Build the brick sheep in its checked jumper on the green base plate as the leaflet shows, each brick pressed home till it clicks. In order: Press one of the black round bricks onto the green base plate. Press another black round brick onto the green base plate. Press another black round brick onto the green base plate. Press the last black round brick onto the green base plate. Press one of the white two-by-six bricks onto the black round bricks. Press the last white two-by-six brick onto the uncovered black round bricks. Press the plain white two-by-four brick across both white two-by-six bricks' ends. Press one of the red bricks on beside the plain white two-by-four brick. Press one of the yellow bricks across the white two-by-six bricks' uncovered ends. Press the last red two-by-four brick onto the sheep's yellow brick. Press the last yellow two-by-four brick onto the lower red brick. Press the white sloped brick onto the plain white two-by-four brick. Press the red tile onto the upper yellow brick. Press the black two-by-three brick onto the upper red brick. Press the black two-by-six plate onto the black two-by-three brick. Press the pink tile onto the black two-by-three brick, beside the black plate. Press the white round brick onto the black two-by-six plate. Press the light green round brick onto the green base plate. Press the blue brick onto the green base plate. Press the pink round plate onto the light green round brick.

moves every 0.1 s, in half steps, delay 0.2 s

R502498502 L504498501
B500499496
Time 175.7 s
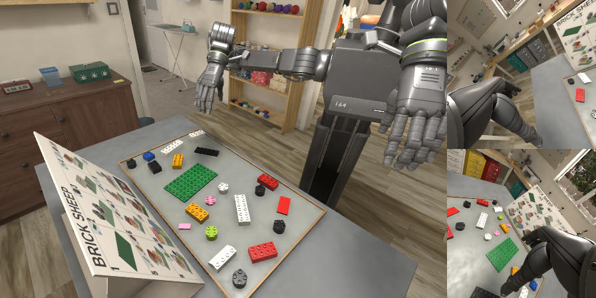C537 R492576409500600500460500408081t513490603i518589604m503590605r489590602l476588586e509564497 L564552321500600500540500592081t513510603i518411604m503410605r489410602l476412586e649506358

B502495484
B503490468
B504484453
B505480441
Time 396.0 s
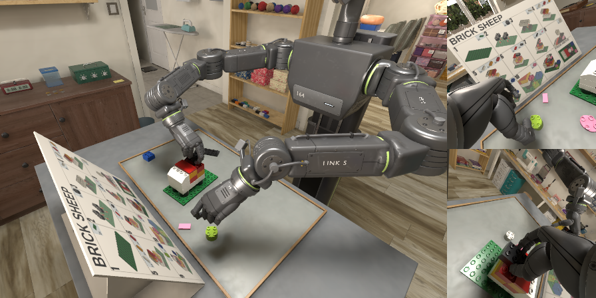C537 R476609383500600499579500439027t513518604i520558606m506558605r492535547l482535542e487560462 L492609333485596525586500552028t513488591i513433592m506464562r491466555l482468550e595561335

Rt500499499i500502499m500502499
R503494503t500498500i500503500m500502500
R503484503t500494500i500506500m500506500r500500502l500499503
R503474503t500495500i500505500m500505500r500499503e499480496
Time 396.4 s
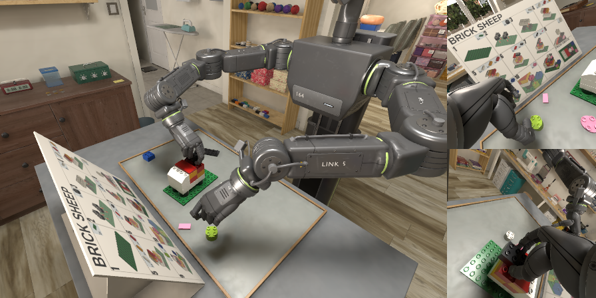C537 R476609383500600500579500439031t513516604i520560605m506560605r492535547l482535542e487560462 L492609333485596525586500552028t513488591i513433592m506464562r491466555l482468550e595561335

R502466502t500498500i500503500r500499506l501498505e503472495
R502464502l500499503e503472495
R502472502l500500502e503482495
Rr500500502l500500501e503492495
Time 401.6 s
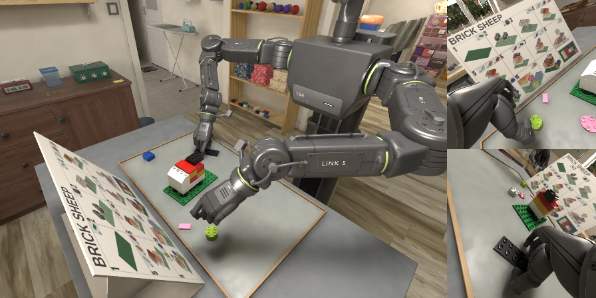C537 R483634424500600500472500404024t513513591i514564591m505537562r492534556l482533550e488559515 L492609333485596525586500552028t513488591i513433592m506464562r491466555l482468550e595561335

R502506500i500495500
Rt500502500i500495500
Ri500496501
Rt500503500i500496501
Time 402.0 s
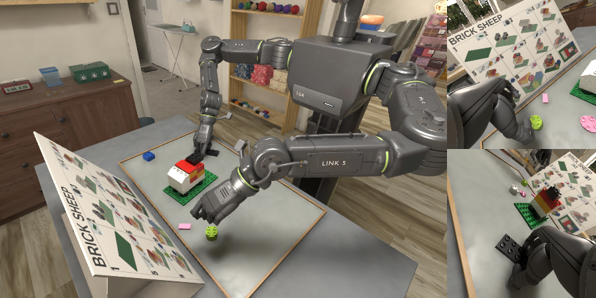C537 R483635424500600500472500404018t514517591i514558591m505537562r492534556l482533550e488560515 L492609333485596525586500552028t513488591i513433592m506464562r491466555l482468550e595561335

Rt500501500i500499500r500500499l500500499
Rt500503499i500496499m500500498r500500497l500500498
Rt501504498i501496498m500500497
Rt501505498i501493498l501500498
R502498502t500505499m501500497r500500498l501501498
R502480500r500500498
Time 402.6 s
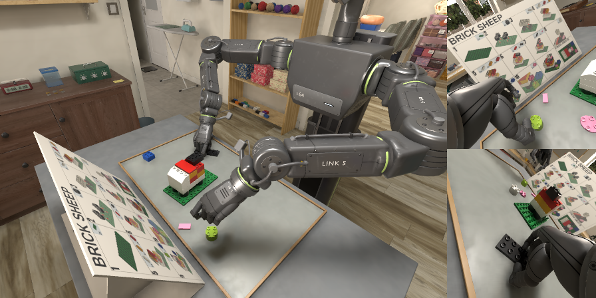C537 R483635424500600500472500404017t514518590i514558591m505537560r492534553l482533548e488560515 L492609333485596525586500552028t513488591i513433592m506464562r491466555l482468550e595561335

R501460496500502500500m500500497r500500498l500500498
R499432486500508500500
R498412472500516500500m500500497r500500498l500500498e495464487
R493398448500524500500e487460460
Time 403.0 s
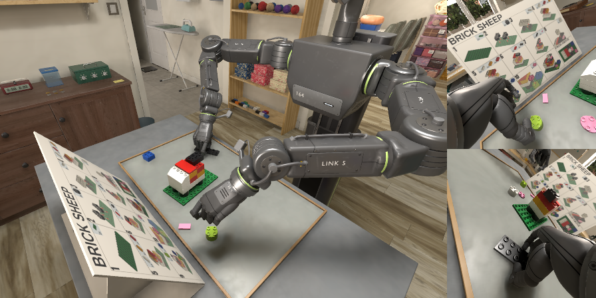C537 R483631423500600500471500404016t514518591i514558591m505537557r492534551l482534546e488558515 L492609333485596525586500552028t513488591i513433592m506464562r491466555l482468550e595561335

R490396426500530500500e480454437
R485400407500532500500m500501498r500501498l500501498e476456411
R482410393500532502500e477454390
R480424384498532502500
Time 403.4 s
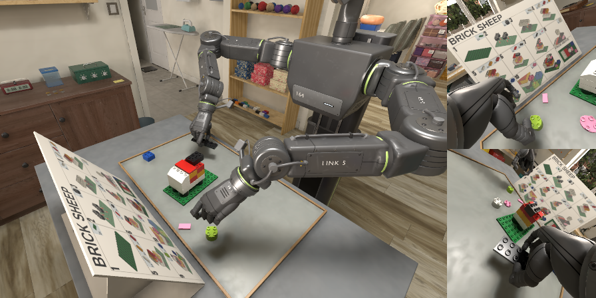C537 R481614412501600500456500410017t514518591i514558591m505537554r492535549l482534544e486551508 L492609333485596525586500552028t513488591i513433592m506464562r491466555l482468550e595561335

R479440378498532502500
R479460380498530500500r499501499
R483478389498524500500
R487500413498516500500
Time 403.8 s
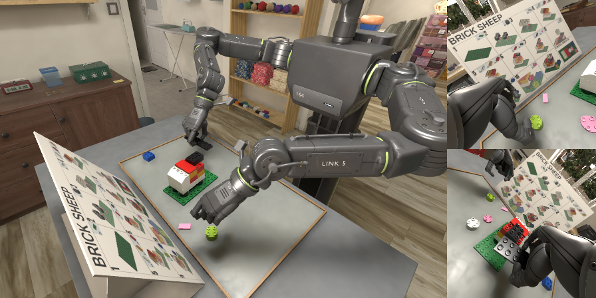C537 R478606395500600500443500418017t514518591i514558591m505538553r492535548l482535543e483546489 L492609333485596525586500552028t513488591i513433592m506464562r491466555l482468550e595561335

R491516441
R495518468
hold
hold
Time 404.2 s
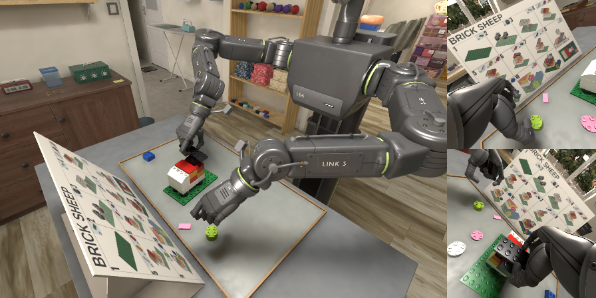C537 R476606384501600500437501422017t514518591i514558591m505538553r491536547l482535543e484547477 L492609333485596525586500552028t513488591i513433592m506464562r491466555l482468550e595561335

hold
hold
R502500502501500494500
R500500500503500485500
R500500500503500477500
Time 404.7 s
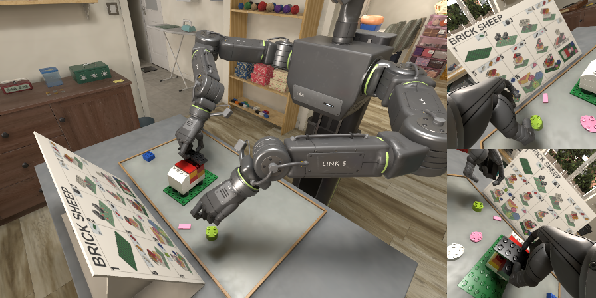C537 R476607383500600500437500422017t514518591i514558591m505538553r491536547l482535543e484547476 L492609333485596525586500552028t513488591i513433592m506464562r491466555l482468550e595561335

R500500500503500475500e500502492
R500502500502500481500
R500504502
R502506502
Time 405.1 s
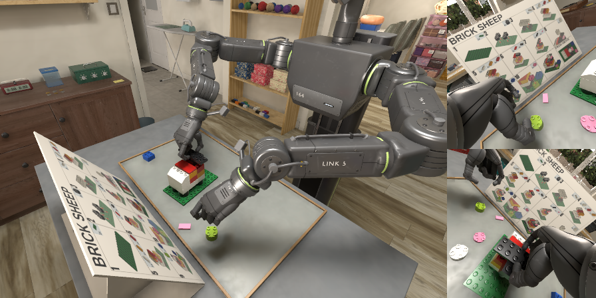C537 R476607383511599501438508422017t514518591i514558591m505538553r491536547l482535543e484548476 L492609333485596525586500552028t513488591i513433592m506464562r491466555l482468550e595561335

R502506502
hold
hold
hold
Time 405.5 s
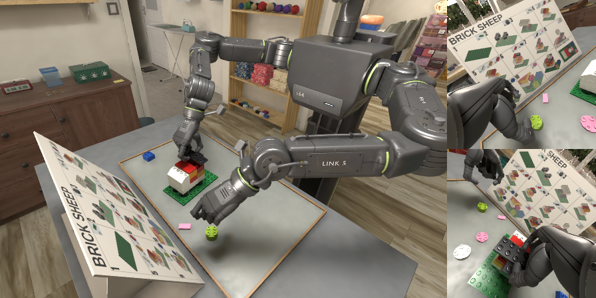C537 R476608383514599502438510422017t514518591i514558591m505538553r491536547l482535543e484548476 L492609333485596525586500552028t513488591i513433592m506464562r491466555l482468550e595561335

hold
Rt500504498i501495499
R502498502t500501500i500498500
Rt500499500i500501500
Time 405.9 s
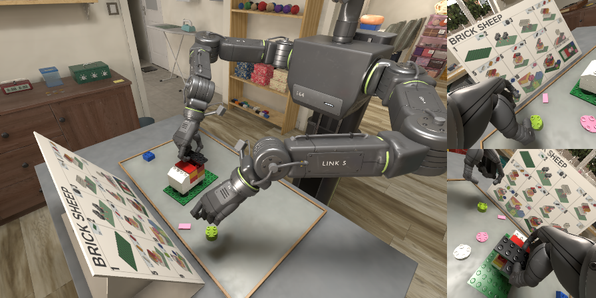C537 R476608383514599502438510422017t514518591i514558591m505538553r491536547l482535543e484548475 L492609333485596525586500552028t513488591i513433592m506464562r491466555l482468550e595561335

Rt500498500
Rt500497500i500502500
R502496502t500497500i500503500
R503484503498500502500t499495500i499506500m500500501r500499501l500500501
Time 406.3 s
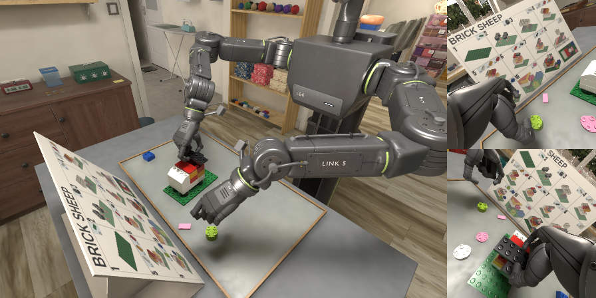C537 R476608383514599502438510422019t514517591i514559591m505538553r491536547l482535543e484548475 L492609333485596525586500552028t513488591i513433592m506464562r491466555l482468550e595561335

R506472507497500505500i499507500m500499505r500499504l500499503
R517470521494500512500m500500505r500499503
R530478532492500518500m500500505r500499506l501499504
R532496534494500518500t500500499m500500505l500500503
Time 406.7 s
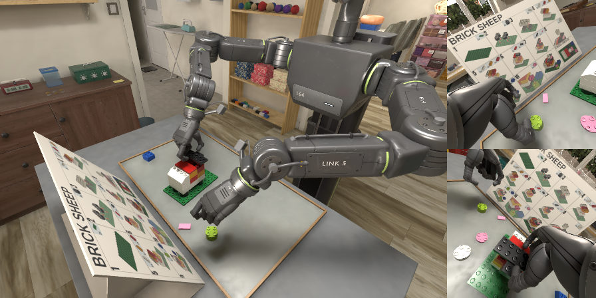C537 R476606383513599501438509422027t513512591i513565592m505537556r491535550l482534545e484547477 L492609333485596525586500552028t513488591i513433592m506464562r491466555l482468550e595561335

R527514527495500513500
R516526515r500500502l500500501
R508530506
R503528503l501500501
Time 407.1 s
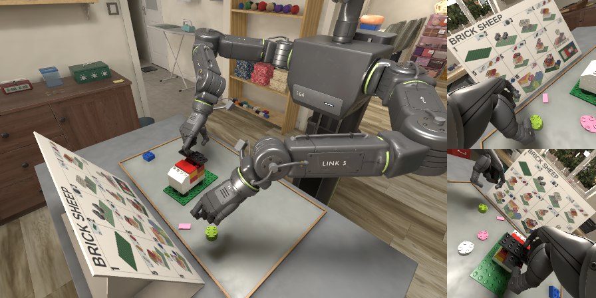C537 R480606388504600497437501422028t513512590i513567592m505537562r491534555l481534548e483547482 L492609333485596525586500552028t513488591i513433592m506464562r491466555l482468550e595561335

R503524503
R501524504l500500501
R500524502l500499501e500506492
hold
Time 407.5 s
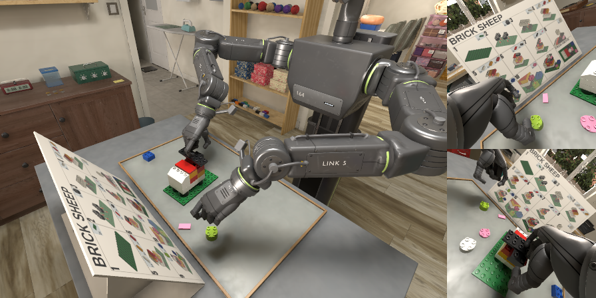C537 R480608388503600496437499422028t513512590i513567590m505537562r491534556l482534549e483549482 L492609333485596525586500552028t513488591i513433592m506464562r491466555l482468550e595561335

R502518502i499500503
R502508502i499501504
R503496503i499501505
R502480502i499501505
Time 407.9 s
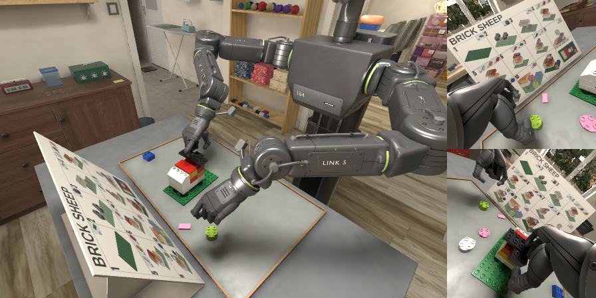C537 R480609388503600495437498422027t513512590i513566588m505537562r491534556l482533550e483548482 L493609333485596525586500552028t513488591i513433592m506464562r491466555l482468550e595561335

R502468502i499501505
R502462502i499502503
R503462503i500501500
Ri500499498
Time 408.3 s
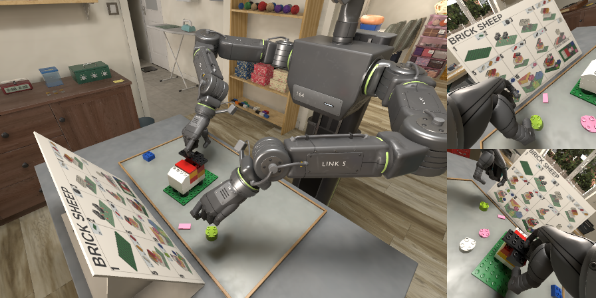C537 R480606388504600497437500422028t513512590i513567594m505537562r491534556l482533550e483546482 L492609333485596525586500552028t513488591i513433592m506464562r491466555l482468550e595561335

hold
R502494502i500499498
Ri500500499
hold
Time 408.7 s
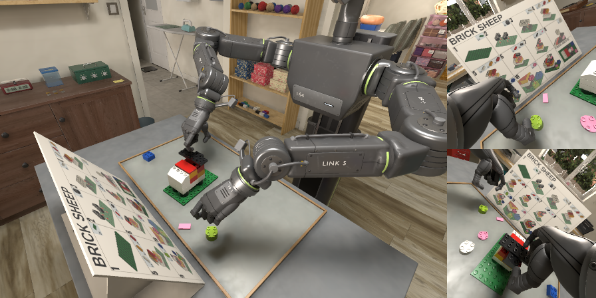C537 R480603388504600497437500422027t513512590i513567592m505537562r491534556l482533550e484545483 L492609333485596525586500552028t513488591i513433592m506464562r491466555l482468550e595561335

hold
R500486510 L492508510495504497500t500501500i500499500
R497476523 L479522517488508492500
R492480549503500503500e501488543 L463540529479512488500
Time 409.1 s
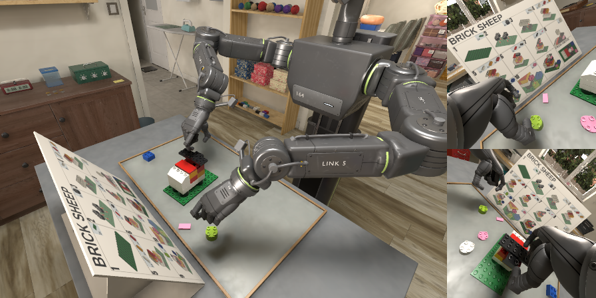C537 R480602388504600497437500422027t513512590i513567592m505537562r491534556l482533550e484545483 L492609333485596525586500551028t513489591i513433592m506464562r491466555l482468550e595561335

R487492569503500505500e502492557 L451554538472516486500
R486504575506500507500 L446564543468518485500
R488510564 L448568542466520485500
R493510543503500503500 L458562534471516488500
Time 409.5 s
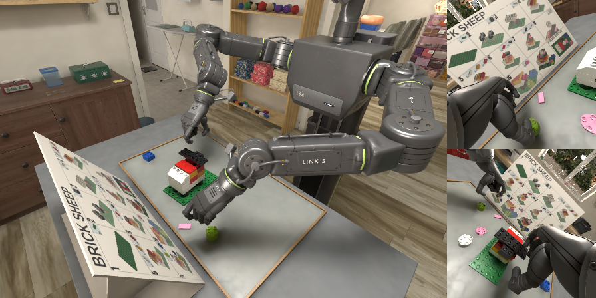C537 R478600398501600499437500422027t513512590i513567592m505537562r491534556l482533550e484544491 L484618338495599512590500544029t513489591i513432592m506464562r491466555l482468550e585563340

L472552523478512493500
L487534513
L495518505
hold
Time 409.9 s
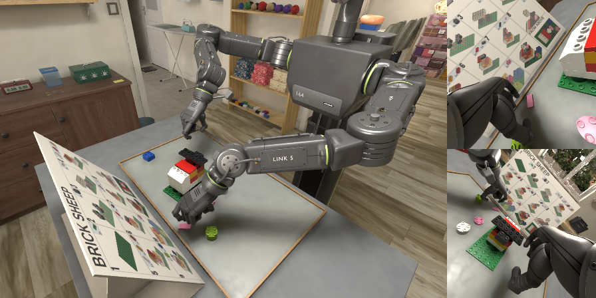C537 R477602402500600499437500422027t513512590i513567592m505537562r491534556l482533550e484544495 L480626341500600501593500538029t513489591i513432592m506464562r491466555l482468550e576566347

R504498501
hold
hold
L502510502
L504522501
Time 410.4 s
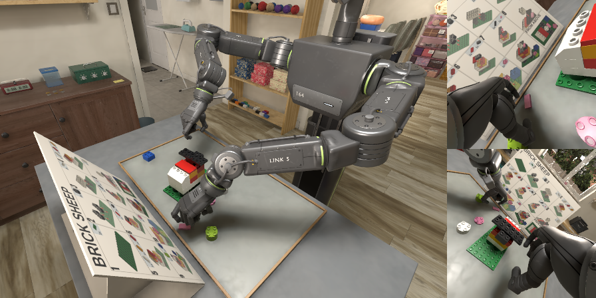C537 R477602402500600500437500422027t513512590i513567592m505537562r491534556l482533550e484544496 L479627341500600500593500537029t513489591i513432592m506464562r491466555l482468550e575567348

L504530501
L504532501e492514510
L502528502
L505522503
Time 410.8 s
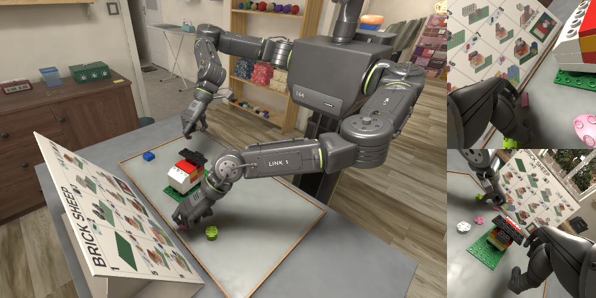C537 R477602402500600500437500422027t513512590i513567592m505537562r491534556l482533550e484544496 L480631341500600500593500538029t513489591i513432592m506464562r491466555l482468550e575569349

L514514509500500500500
L527508519
L536504525
L539502528
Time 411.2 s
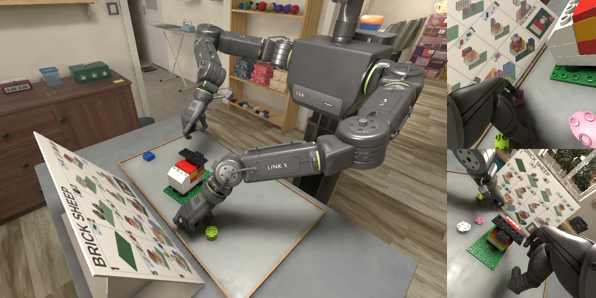C537 R477602402500600500437500422027t513512590i513567592m505537562r491534556l482533550e484544495 L481633342500600500593500538029t513489591i513432591m506464562r491466555l482468550e576569348

L529498520
L519490512
L510476506
L505466503
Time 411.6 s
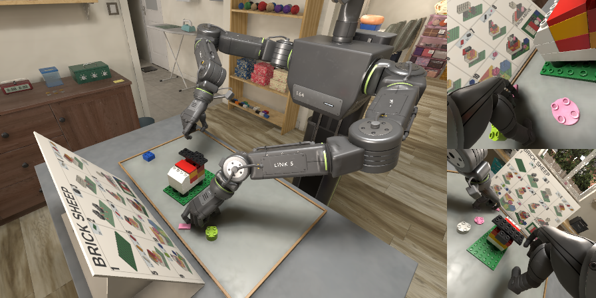C537 R477602402500600500437500422027t513512590i513567592m505537562r491534556l482533550e484544495 L485634345500600500593500538029t513489591i513432591m506464562r491466555l482468550e579569345

L502460502
L502460502
L502470502
hold
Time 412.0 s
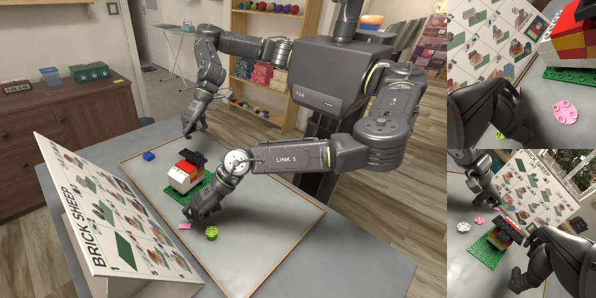C537 R477602402500600500437500422027t513512590i513567592m505537562r491534556l482533550e484544495 L485628346500600500593500537029t513489591i513432591m506464562r491466555l482468550e580566344

hold
hold
hold
L490510490
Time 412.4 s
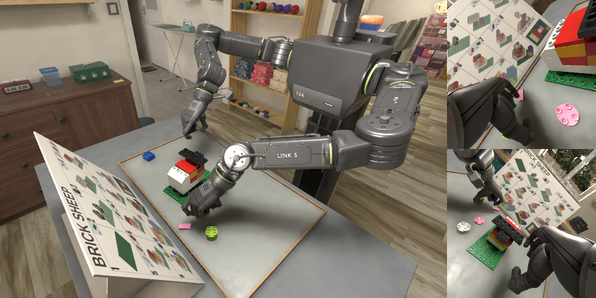C537 R477602402500600500437500422027t513512590i513567592m505537562r491534556l482533550e484544495 L485626346500600500593500537029t513489591i513432591m506464562r491466555l482468550e580565344

L478520482
L472534477e466518530
L475538481e470522531
L485530487
hold
